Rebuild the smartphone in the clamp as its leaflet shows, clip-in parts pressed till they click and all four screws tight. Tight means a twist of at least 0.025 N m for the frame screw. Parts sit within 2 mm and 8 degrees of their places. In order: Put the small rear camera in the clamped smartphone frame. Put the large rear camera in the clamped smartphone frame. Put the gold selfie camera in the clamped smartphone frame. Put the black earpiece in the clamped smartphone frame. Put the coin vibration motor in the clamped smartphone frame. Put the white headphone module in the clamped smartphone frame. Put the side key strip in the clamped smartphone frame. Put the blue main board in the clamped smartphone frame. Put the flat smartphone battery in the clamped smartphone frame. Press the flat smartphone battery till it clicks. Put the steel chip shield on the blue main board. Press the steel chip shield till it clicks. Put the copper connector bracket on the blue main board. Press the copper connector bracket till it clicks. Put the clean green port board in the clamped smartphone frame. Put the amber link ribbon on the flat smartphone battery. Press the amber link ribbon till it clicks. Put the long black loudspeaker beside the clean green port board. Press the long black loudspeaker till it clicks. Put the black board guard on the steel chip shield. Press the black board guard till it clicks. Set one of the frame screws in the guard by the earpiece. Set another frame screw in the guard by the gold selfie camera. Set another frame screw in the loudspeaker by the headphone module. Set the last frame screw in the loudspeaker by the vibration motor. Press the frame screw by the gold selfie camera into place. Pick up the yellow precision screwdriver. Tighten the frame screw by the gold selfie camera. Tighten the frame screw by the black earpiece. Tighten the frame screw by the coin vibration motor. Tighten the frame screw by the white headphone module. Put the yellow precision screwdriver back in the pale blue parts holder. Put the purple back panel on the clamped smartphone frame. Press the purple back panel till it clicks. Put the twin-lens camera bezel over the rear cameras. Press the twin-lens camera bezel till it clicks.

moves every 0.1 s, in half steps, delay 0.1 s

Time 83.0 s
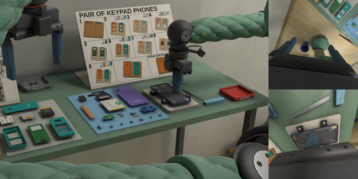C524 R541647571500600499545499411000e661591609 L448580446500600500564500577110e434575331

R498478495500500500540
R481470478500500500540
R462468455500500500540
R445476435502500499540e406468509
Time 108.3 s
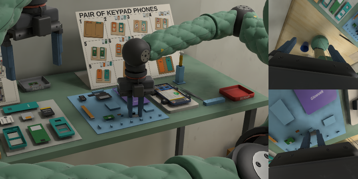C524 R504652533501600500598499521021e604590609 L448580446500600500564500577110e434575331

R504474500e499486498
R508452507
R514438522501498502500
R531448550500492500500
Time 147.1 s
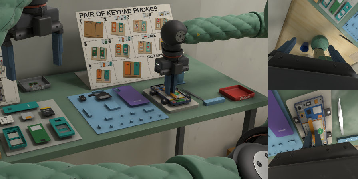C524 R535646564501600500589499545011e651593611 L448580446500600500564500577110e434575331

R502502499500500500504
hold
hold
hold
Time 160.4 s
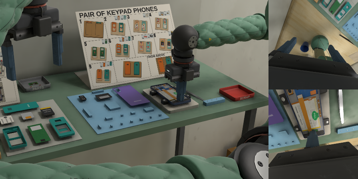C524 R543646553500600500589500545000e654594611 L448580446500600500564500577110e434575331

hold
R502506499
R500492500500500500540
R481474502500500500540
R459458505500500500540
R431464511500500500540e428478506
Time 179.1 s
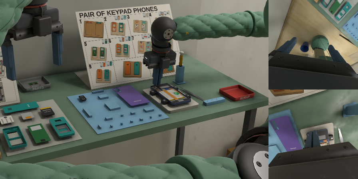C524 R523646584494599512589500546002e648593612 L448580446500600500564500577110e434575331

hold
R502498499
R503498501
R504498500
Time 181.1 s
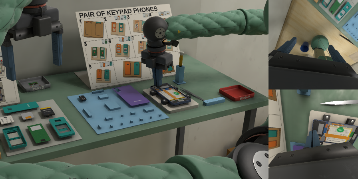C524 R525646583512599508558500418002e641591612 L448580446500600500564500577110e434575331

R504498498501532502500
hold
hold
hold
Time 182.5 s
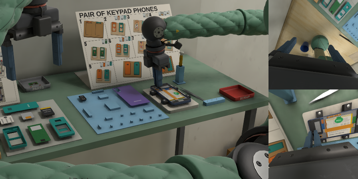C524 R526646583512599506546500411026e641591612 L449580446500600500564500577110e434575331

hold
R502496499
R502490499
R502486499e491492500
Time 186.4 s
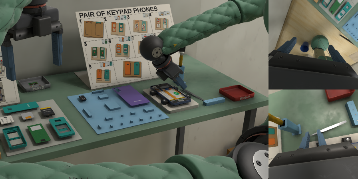C524 R549647590556577530546500411026e635568607 L448580446500600500564500577110e434575331

R482466499486472522500
R470472496481464526500
R461484491477460528500
R454492490473456528500e528518503
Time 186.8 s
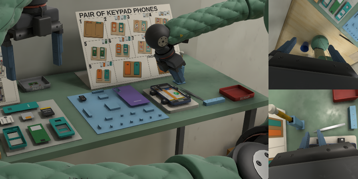C524 R544642589537588530564500423026e644569607 L449580446500600500564500577110e434575331

R456494489470456526500e525520502
R455492487468458525500
R457492487468458521500
R459496486468460517500
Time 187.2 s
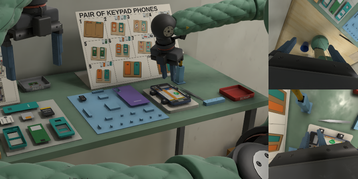C524 R533641587511598517585499448026e650574608 L448580446500600500564500577110e434575331

R463500486469464514500
R476510491480478509500
R490518493491490504500
R497514497
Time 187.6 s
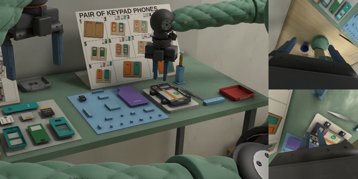C524 R526642585501600500595499468026e650579609 L448580446500600500564500577110e434575331

R501508497
hold
R502500499
hold
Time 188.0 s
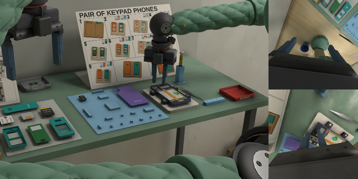C524 R526644585500600499595500469026e650579609 L449580446500600500564500577110e434575331

hold
hold
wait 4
R499494498500520500486e487490499
R498492495500540500500
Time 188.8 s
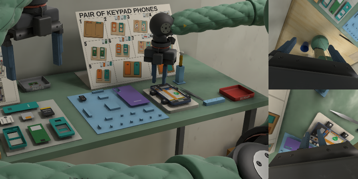C524 R526644585500600499593499463026e650578609 L449580446500600500564500577110e434575331

R495492494500550500500
R495496494500554500500
R495496494500554500500e485490500
R498498495500554500500e484488498
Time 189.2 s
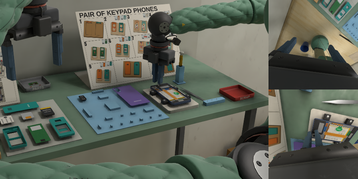C524 R524644583500600499572499430012e648576609 L448580446500600500564500577110e434575331

R498500495501556502500
R497502493501552502500
R498504495500540500500
R499506498500526500500
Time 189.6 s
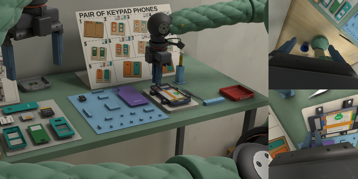C524 R523644582500600499541500409012e647575609 L448580446500600500564500577110e434575331

R502502499500512500500
hold
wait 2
R502498499500500500488
hold
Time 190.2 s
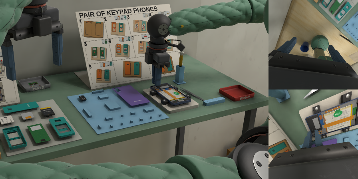C524 R523645582500600499536499407012e647576609 L448580446500600500564500577110e434575331

hold
hold
hold
hold
R502498499500500500512
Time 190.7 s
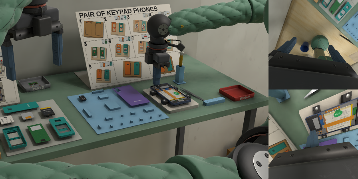C524 R523645582500600499536499407000e647576609 L448580446500600500564500577110e434575331

hold
hold
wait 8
R502500499
R502504499
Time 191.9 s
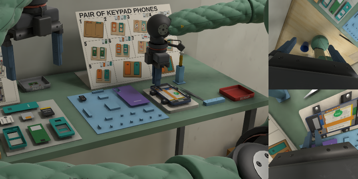C524 R523645582500600499536499407012e647576609 L448580446500600500564500577110e434575331

R502504499
R502502499
hold
R502498499501498502494
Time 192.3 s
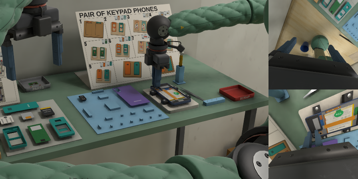C524 R523646582500600499536499407012e646576609 L448580446500600500564500577110e434575331

hold
R502498499500500500500
hold
hold
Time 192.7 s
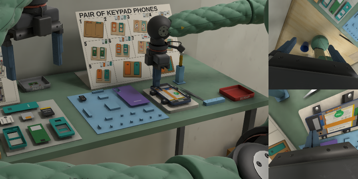C524 R523646582500600499536500407002e647576609 L448580446500600500564500577110e434575331

hold
R502488499e491492500
R502476499500502500500e490486498
R502462499500508500500
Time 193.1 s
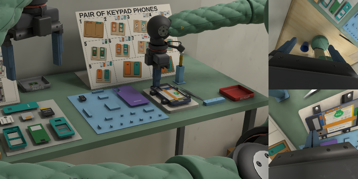C524 R523644582500600499536500407002e647574608 L448580446500600500564500577110e434575331

R502454499500518500500
R502456499500536500500
R502468499500552500500
R500478500500554500500e492484497
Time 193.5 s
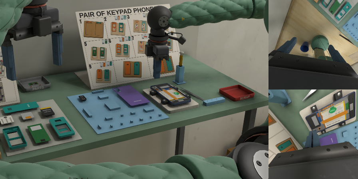C524 R523636582500600499516499401002e647572608 L448580446500600500564500577110e434575331

R501486502500550504500e498488496
R504500500501532522500e535514500
R506512499505510541500
R507512501507500554500
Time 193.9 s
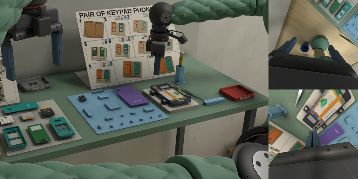C524 R523635582489599501486499401002e656574607 L448580446500600500564500577110e434575331

R504510500507498560500
R500508500508498562500
R498506501509500564500e595568482
R499506498508500562500
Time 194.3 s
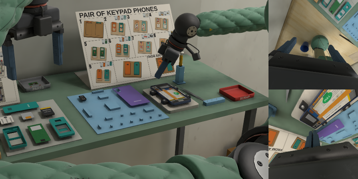C524 R523638583442581508486499401002e679589604 L449580446500600500564500577110e434575331

R501504497508498562500
R501502497506498557500
R501500497507500550500
R501502497507500545500
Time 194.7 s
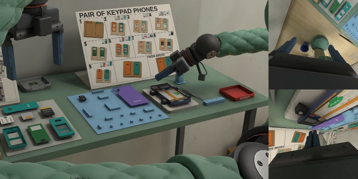C524 R523639583417554511486499401002e694602598 L449580446500600500564500577110e434575331

R501508497505498535500
R501512497503498527500
R501510497
R501508497
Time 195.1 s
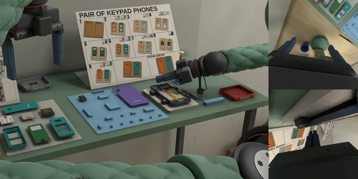C524 R523642583406533512487499401002e698607596 L449580446500600500564500577110e434575331

hold
hold
hold
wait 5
R501500497
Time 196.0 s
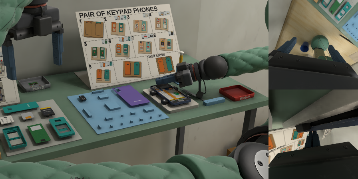C524 R523642583406532512487499401002e698607596 L449580446500600500564500577110e434575331

R501502497
R502502499
R502502499
hold
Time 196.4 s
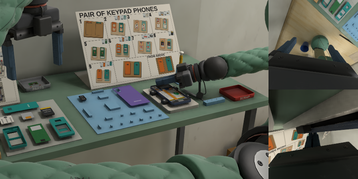C524 R523643583406532512487499401002e698608596 L449580446500600500564500577110e434575331

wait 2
R501498497
hold
R501498497
hold
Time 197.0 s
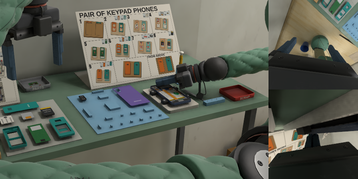C524 R523644583406532512487499401002e698608596 L449580446500600500564500577110e434575331

hold
R500498500
hold
hold
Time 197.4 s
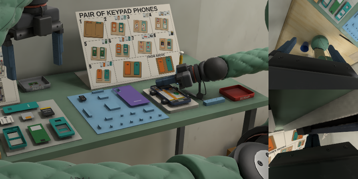C524 R523644583406532512487499401002e698608596 L449580446500600500564500577110e434575331

hold
R501496497
hold
R501498497
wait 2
R502496499
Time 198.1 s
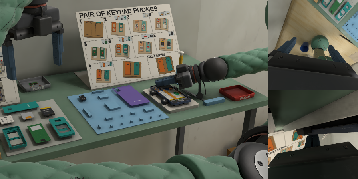C524 R523644583406532512487499401002e698608596 L449580446500600500564500577110e434575331

hold
R501498497501500502524
hold
R502498499500500500500
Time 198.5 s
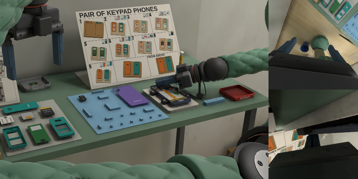C524 R523644582406532512487499401010e698608596 L449580446500600500564500577110e434575331

R500498509
hold
R501490497
R503484497
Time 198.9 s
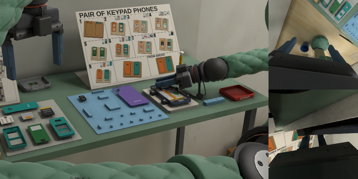C524 R523644583406532512487499401026e698608596 L448580446500600500564500577110e434575331

R503486497
hold
hold
hold
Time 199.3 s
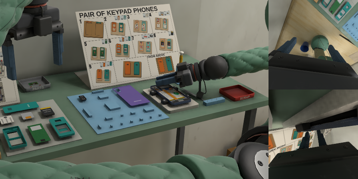C524 R524642583406532512487499401026e699608596 L449580446500600500564500577110e434575331

R499498498500496489500
R499498498499490478500
R500494496497486475500e478466510
R502496495498486470500
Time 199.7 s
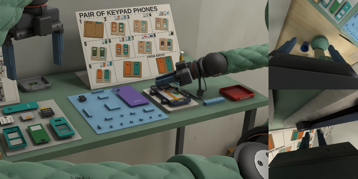C524 R523642583410544506493499400026e697604597 L449580446500600500564500577110e434575331

R502498495500484467500
R505500496501482462500
R505498496501480458500
R505498496505476452500e432444524
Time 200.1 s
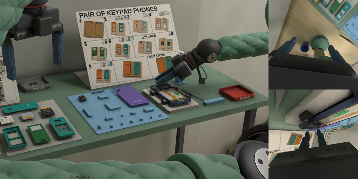C524 R524642582423563496504500400026e690596600 L449580446500600500564500577110e434574331

R506498493508474448500
R505496496509476448500
R506496499512476449500
R505500502515474450500e401434518
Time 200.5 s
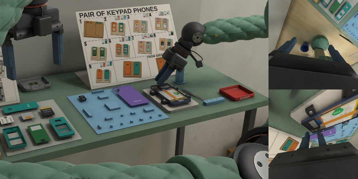C524 R525643582453588489523500403026e673584605 L448580446500600500564500577110e434575331

R506502504516474449500
R504502505520476452500
R504504505518480461500
R502504504514486472500
